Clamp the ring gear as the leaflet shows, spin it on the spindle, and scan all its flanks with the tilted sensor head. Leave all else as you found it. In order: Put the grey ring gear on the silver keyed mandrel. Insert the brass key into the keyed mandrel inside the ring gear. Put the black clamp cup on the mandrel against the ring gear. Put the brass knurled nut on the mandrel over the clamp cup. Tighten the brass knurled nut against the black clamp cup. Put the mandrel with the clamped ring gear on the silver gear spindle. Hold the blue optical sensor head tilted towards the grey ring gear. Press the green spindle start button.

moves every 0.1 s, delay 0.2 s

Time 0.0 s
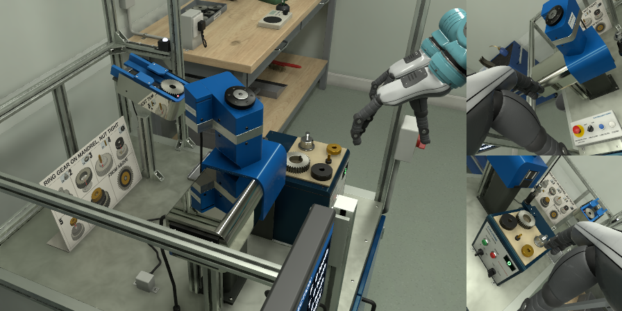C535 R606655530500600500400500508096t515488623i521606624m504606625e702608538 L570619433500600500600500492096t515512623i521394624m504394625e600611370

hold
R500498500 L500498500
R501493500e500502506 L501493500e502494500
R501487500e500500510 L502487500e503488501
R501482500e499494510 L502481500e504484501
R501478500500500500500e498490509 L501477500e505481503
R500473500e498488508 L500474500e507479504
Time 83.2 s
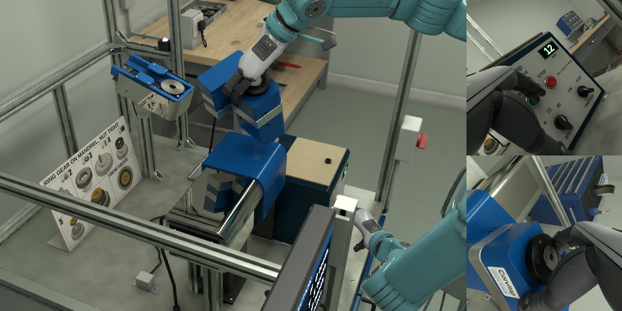C535 R509618484479576561430532436073t515504625i522592626m505591626e600582496 L580732492473579556534562429090t515506624i521400626m504401626e572671392

L504480456512488498500m501500500e502504467
R500497498501501500500 L503480455513487498500e505503467
Rt499530497m499487498 L501480454513487499500
R502497499501500500500 L497481454513489501500
L492482453512490504500
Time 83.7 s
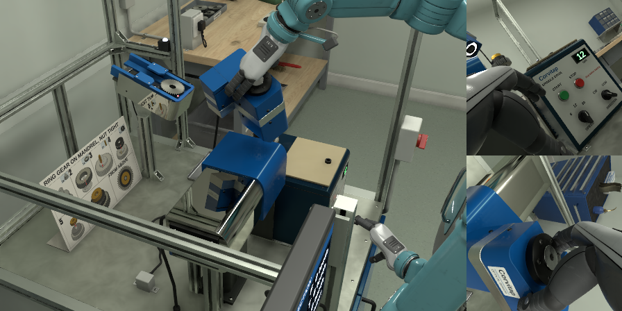C535 R510618485481574564430536438073t516504625i522592626m505591626e600581495 L583723471465569563548571449091t515506624i521400626m504400626e574673377

L488483453511492507500
L485484453511493508500e494493474
L484484453511493508500e494492476
L484483453511492508500e496492476
L484484453511492508500e497491477
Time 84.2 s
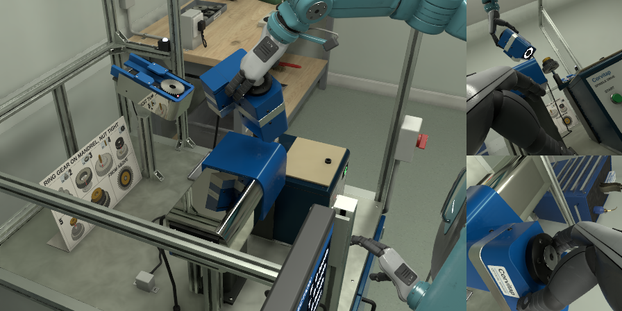C535 R510618485481574564430536438073t516504625i522592626m505591626e600581495 L576713447450552569548584473091t515506624i521400626m504400626e573671361

L484484453511493508500e501491475
R501496498 L484484453511493508500e509490470
L484484453510492508500e515490468
L485485457509493508500e515491472
L491491473506496505500e510494483
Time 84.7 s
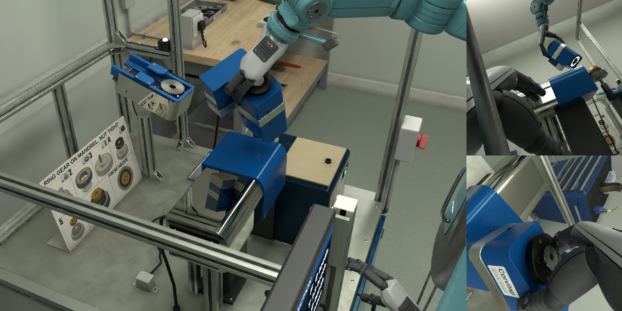C535 R510618485481574564430536438073t516504625i522592626m505591626e600581495 L566704422435530570538592495091t515506624i521400626m504400626e573666347

L497497490503498502500
hold
hold
hold
hold
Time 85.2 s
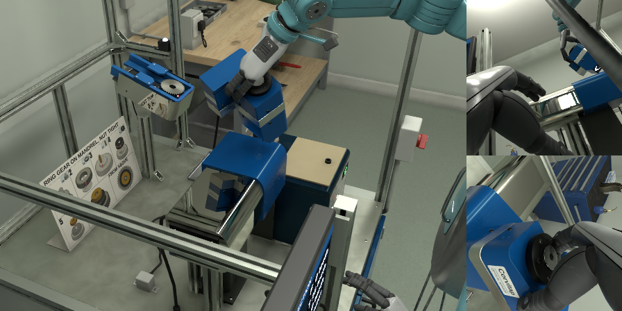C535 R510618485481574564430536438073t516504625i522592626m505591626e600581495 L562700413430521568533594504091t515506624i521400626m504400626e577663339

hold
hold
hold
hold
hold
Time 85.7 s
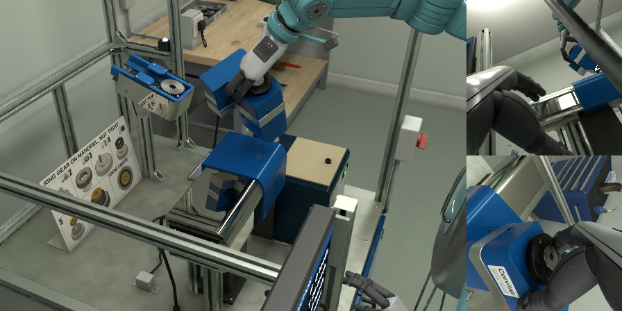C535 R510618485481574564430536438073t516504625i522592626m505591626e600581495 L562700413430521568533594504091t515506624i521400626m504400626e577663339

hold
hold
hold
Rt497530497
hold
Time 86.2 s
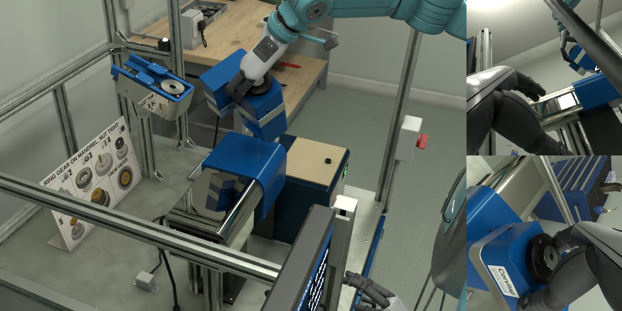C535 R510618485481574564430536438073t516504625i522592626m505591626e600581495 L562700413430521568533594504091t515506624i521400626m504400626e577663339

hold
hold
hold
hold
hold
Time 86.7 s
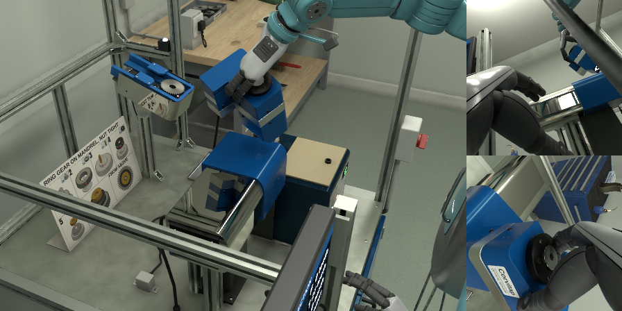C535 R510618485481574564430536438073t516504625i522592626m505591626e600581495 L562700413430521568533594504091t515506624i521400626m504400626e577663339

hold
hold
hold
hold
hold
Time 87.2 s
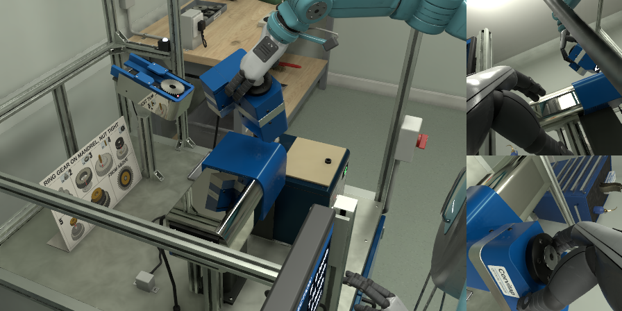C535 R510618485481574564430536438073t516504625i522592626m505591626e600581495 L562700413430521568533594504091t515506624i521400626m504400626e577663339

hold
hold
hold
hold
hold
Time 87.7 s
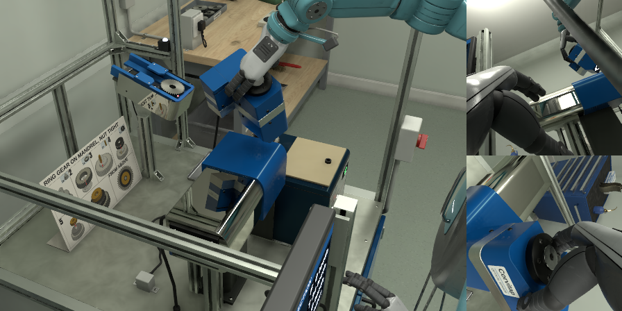C535 R510618485481574564430536438073t516504625i522592626m505591626e600581495 L562700413430521568533594504091t515506624i521400626m504400626e577663339

hold
hold
hold
Rt496529497
hold
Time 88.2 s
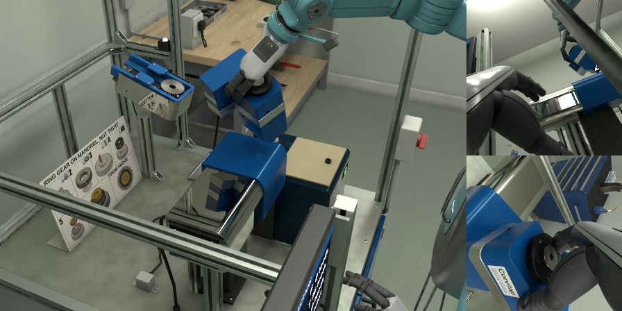C535 R510618485481574564430536438073t516504625i522592626m505591626e600581495 L562700413430521568533594504091t515506624i521400626m504400626e577663339

hold
hold
hold
hold
hold
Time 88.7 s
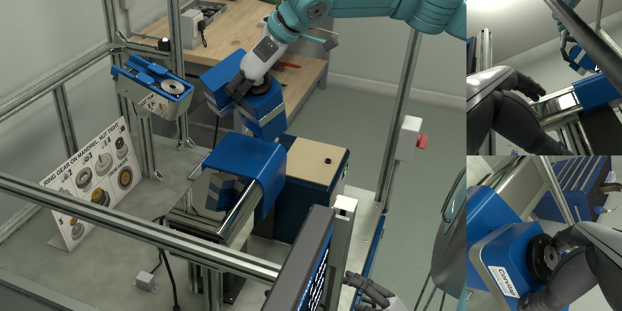C535 R510618485481574564430536438073t516504625i522592626m505591626e600581495 L562700413430521568533594504091t515506624i521400626m504400626e577663339

hold
hold
R501497499500500500500
R498498498496500502500
R494499496492500504500
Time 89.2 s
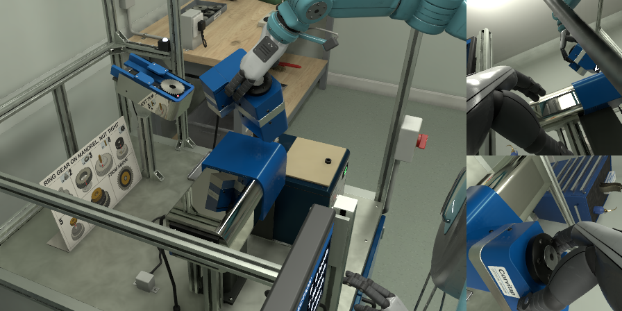C535 R510618485481574564430536438073t516504625i522592626m505591626e600581495 L562700413430521568533594504091t515506624i521400626m504400626e577663339

R492499496491500505500
R492499496491500505500
R493499496490500504500
R493500496490500504500
R493499496490500505500
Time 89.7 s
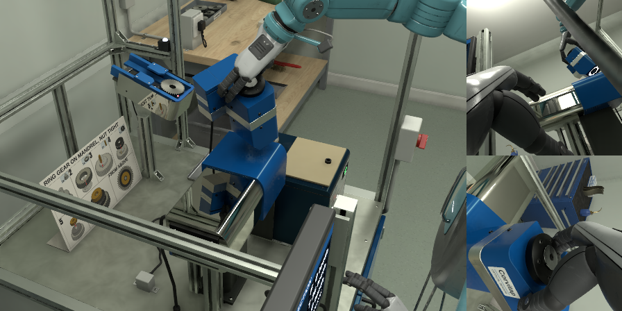C535 R506620483475581553428521434073t515504625i522592626m505591626e600584497 L562700413430521568533594504091t515506624i521400626m504400626e577663339

R493500496490500505500
R494501496491500504500
R496503497493500503500
R498505498
R500507498499500502500
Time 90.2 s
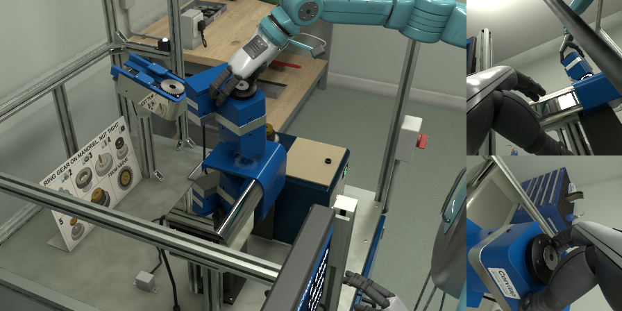C535 R501622481469587538427504432073t515504625i522592626m505591626e600588500 L562700413430521568533594504091t515506624i521400626m504400626e577663339

R501506498t499530497m499487499
R501503499
R501500499
R502499499
hold
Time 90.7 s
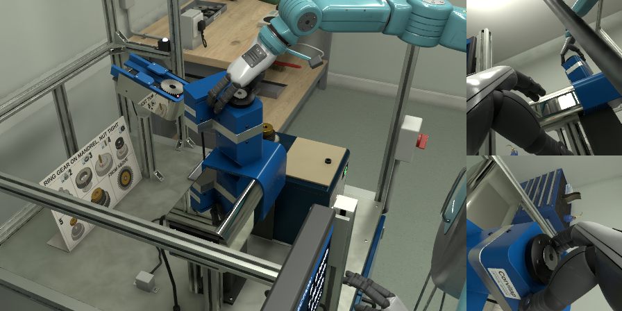C535 R500627481468587536427501432073t514504625i522592626m504591626e600592502 L562700413430521568533594504091t515506624i521400626m504400626e577663339

hold
Rt500530497
hold
hold
hold
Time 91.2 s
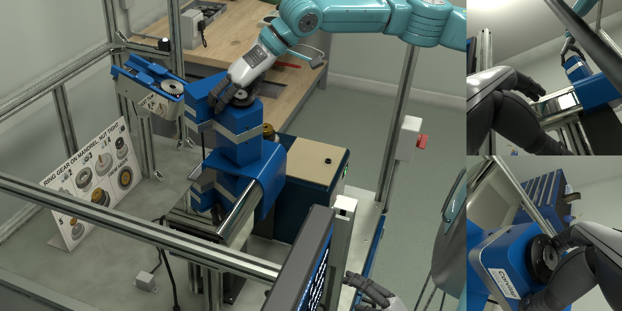C535 R501627481468587536427501431073t514504625i522592626m504591626e600592502 L562700413430521568533594504091t515506624i521400626m504400626e577663339

R501496499
hold
hold
Rt501530497
hold
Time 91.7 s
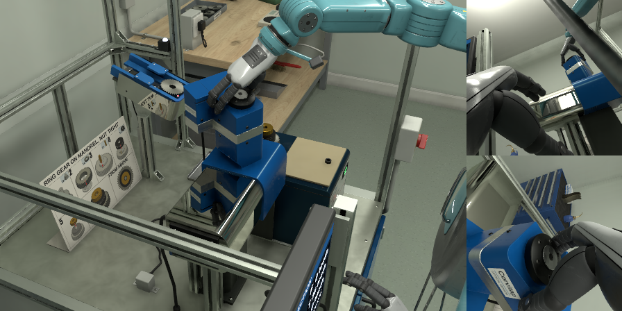C535 R501627481468587536427501431073t514504625i522592626m504590626e600592502 L562700413430521568533594504091t515506624i521400626m504400626e577663339

R501500500t500517500i500490501m500493500
Rt499502500i500499500m500499500
Rt499499500i500501500m500501500
Rt499499500i500502500m500502500
Rt499499500i500502500m500503500
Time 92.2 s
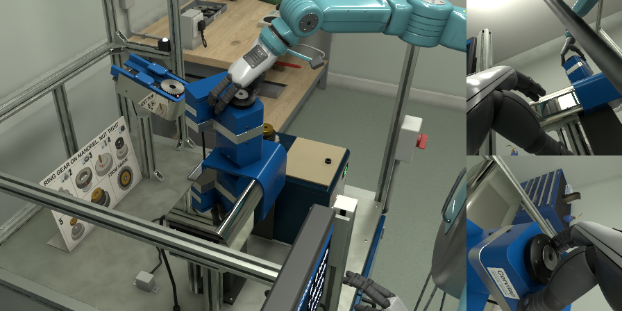C535 R501627481467587536427501431075t516502625i522592626m504591626e600592502 L562700413430521568532594504091t515506624i521400626m504400626e577663339

Rt499499500i500503500m500503500
Rt500492500i500507500m500509500
Rt500489499i499508500m500511500
Rt500492499i499506499
hold
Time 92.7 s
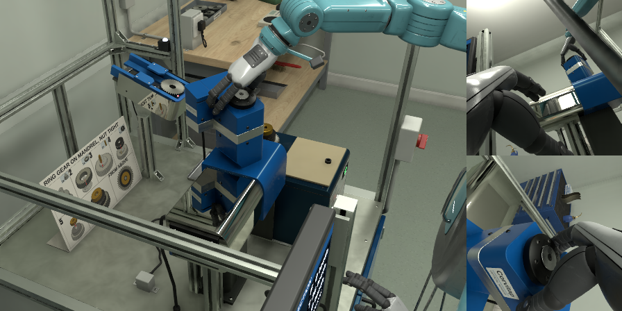C535 R501626481467587536427501431088t515495625i522600626m504598626e600592502 L562700413430521568532594504091t515506624i521400626m504400626e577663339

Ri500502499
hold
R501496498i500503499
R504488495
R508480492i500504499
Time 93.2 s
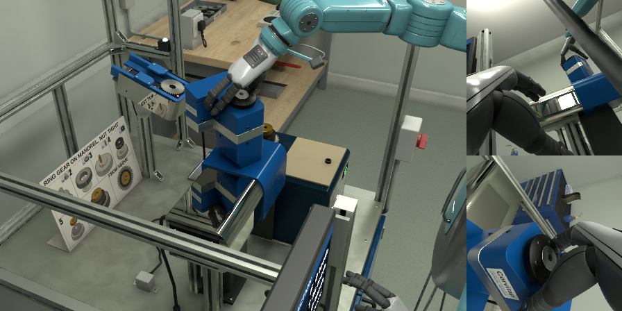C535 R501627480468587536427501431096t515490624i521601626m504604626e600592502 L562700413430521568533594504091t515506624i521400626m504400626e577663339

R509475491i500502499
R509473491
R509470490e505477498
R510468489e507474497
R511466489e505476495
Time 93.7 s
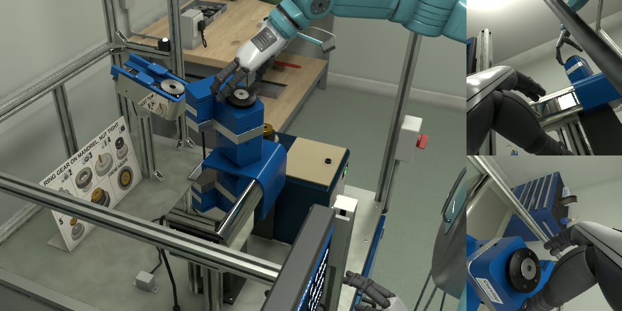C535 R505615476468587536427501432096t515490624i521604624m504604626e601586503 L562700413430521568532594504091t515506624i521400626m504400626e577663339

R509473491499500499500e504484495
R505486495
hold
hold
hold
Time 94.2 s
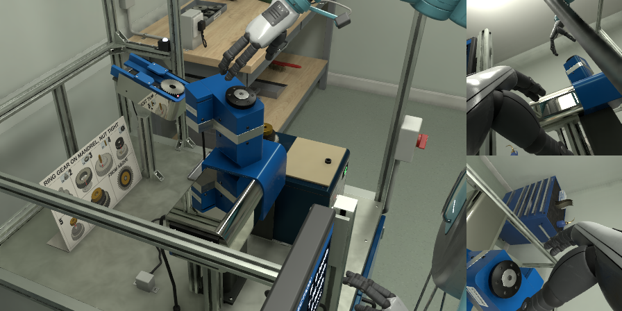C535 R509602472468588536427501431096t515490624i521604624m504604626e604576501 L562700413430521568532594504091t515506624i521400626m504400626e577663339

hold
hold
R499501500
hold
hold
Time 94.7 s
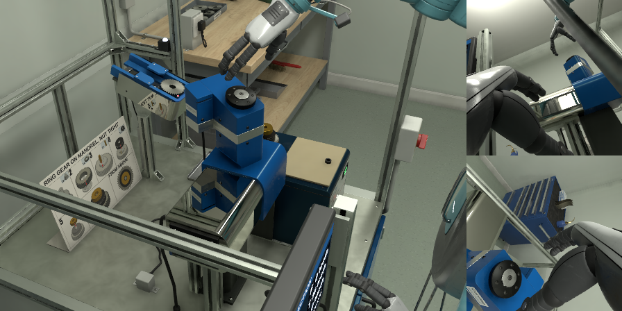C535 R509603472468588535427501432096t515490624i521604624m504604626e604576501 L562700413430521568533594504091t515506624i521400626m504400626e577663339

hold
hold
hold
hold
hold
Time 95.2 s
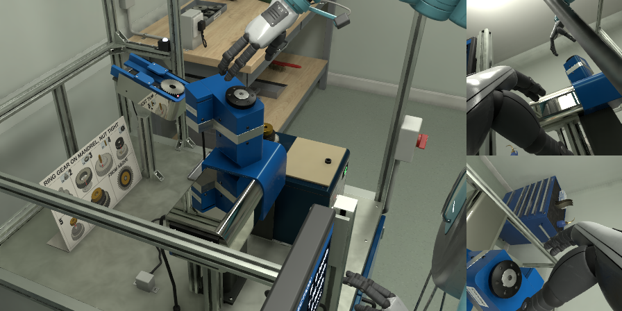C535 R509603472468588535427501432096t515490624i521604624m504604626e604576501 L562700413430521568532594504091t515506624i521400626m504400626e577663339

hold
hold
hold
hold
hold
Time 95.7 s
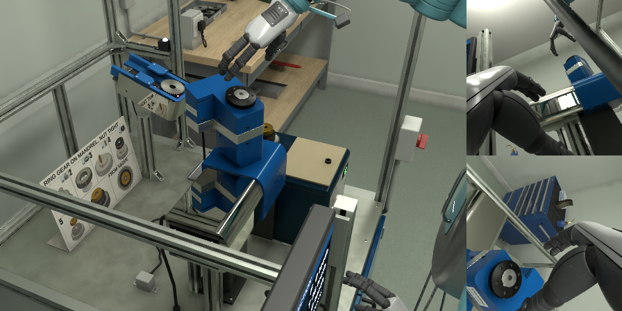C535 R509603472468588535427501432096t515490624i521604624m504604626e604576501 L562700413430521568532594504091t515506624i521400626m504400626e577663339

hold
hold
hold
hold
hold
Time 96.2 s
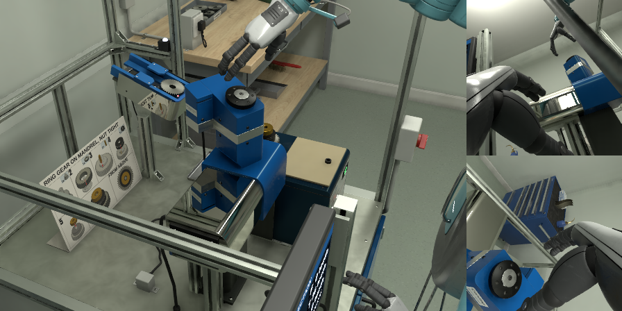C535 R509603472468588535427501432096t515490624i521604624m504604626e604576501 L562700413430521568532594504091t515506624i521400626m504400626e577663339

hold
hold
hold
hold
hold
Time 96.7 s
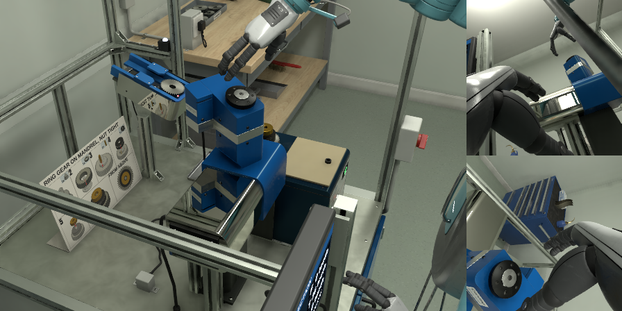C535 R509603472468588535427501432096t515490624i521604624m504604626e604576501 L562700413430521568532594504091t515506624i521400626m504400626e577663339

hold
hold
hold
hold
hold
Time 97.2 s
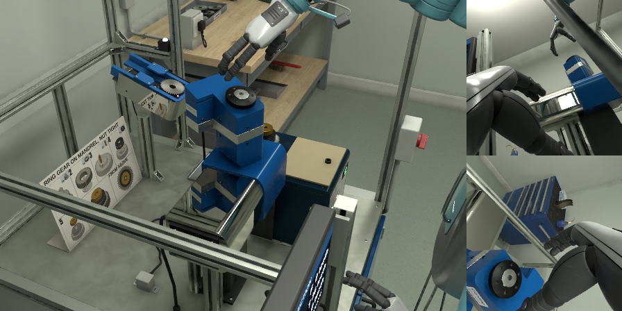C535 R509603472468588535427501432096t515490624i521604624m504604626e604576501 L562700413430521568532594504091t515506624i521400626m504400626e577663339

hold
hold
hold
hold
hold
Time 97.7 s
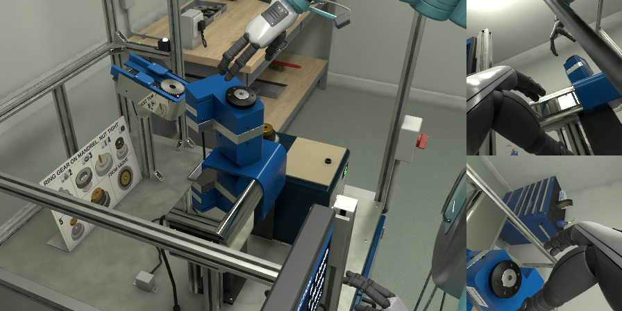C535 R509603472468588535427501432096t515490624i521604624m504604626e604576501 L562700413430521568532594504091t515506624i521400626m504400626e577663339

hold
hold
hold
hold
hold
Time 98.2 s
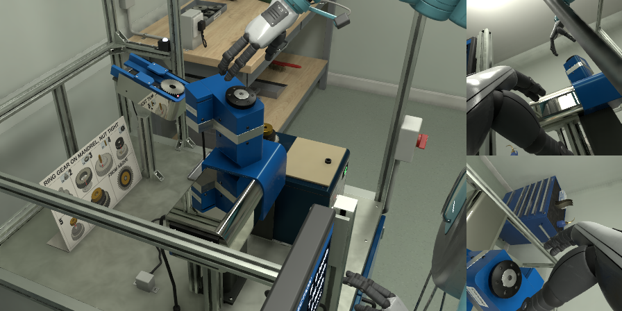C535 R509603472468588535427501432096t515490624i521604624m504604626e604576501 L562700413430521568532594504091t515506624i521400626m504400626e577663339

hold
hold
hold
hold
hold
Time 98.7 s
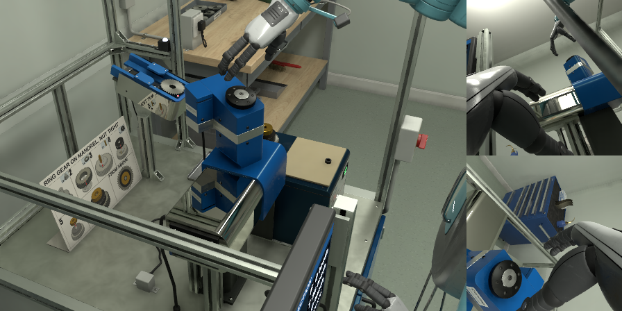C535 R509603472468588535427501432096t515490624i521604624m504604626e604576501 L562700413430521568532594504091t515506624i521400626m504400626e577663339

hold
hold
hold
hold
hold
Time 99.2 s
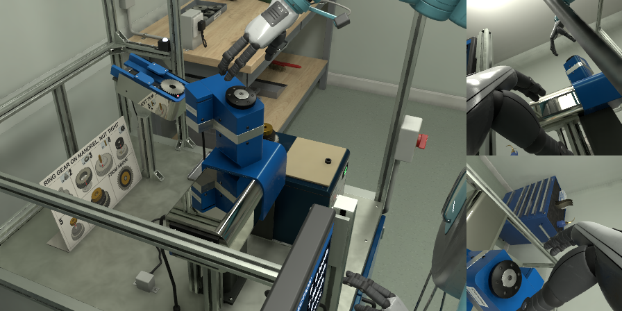C535 R509603472468588535427501432096t515490624i521604624m504604626e604576501 L562700413430521568532594504091t515506624i521400626m504400626e577663339

hold
hold
hold
hold
hold
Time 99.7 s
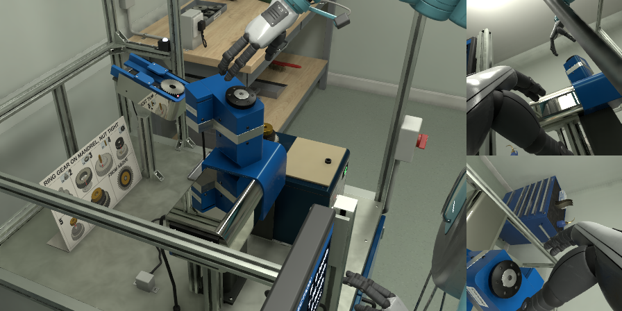C535 R509603472468588535427501432096t515490624i521604624m504604626e604576501 L562700413430521568532594504091t515506624i521400626m504400626e577663339

done
